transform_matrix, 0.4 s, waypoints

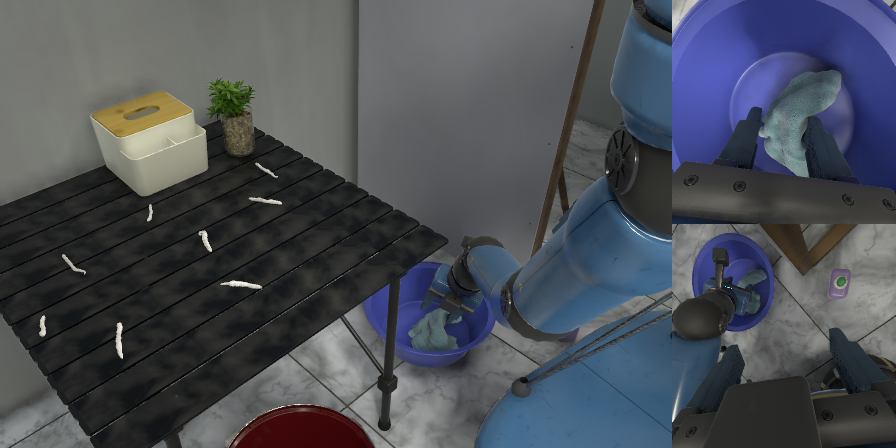R 346 -169 340, 37 7 -93, -38 -90 -22, 94. L 541 -50 72, 41 0 -91, -77 -54 -34, 47. Camera -81 632 984, 65 -45 -61, -57 -82 0
right matrix: 0.848 -0.381 0.369 0.346 -0.433 -0.899 0.066 -0.169 0.307 -0.215 -0.927 0.340; gripper: 0.094
left matrix: 0.489 -0.772 0.406 0.541 -0.844 -0.536 -0.003 -0.050 0.220 -0.341 -0.914 0.072; gripper: 0.047

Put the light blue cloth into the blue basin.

left matrix: 0.488 -0.773 0.406 0.541 -0.845 -0.535 -0.003 -0.050 0.219 -0.341 -0.914 0.077
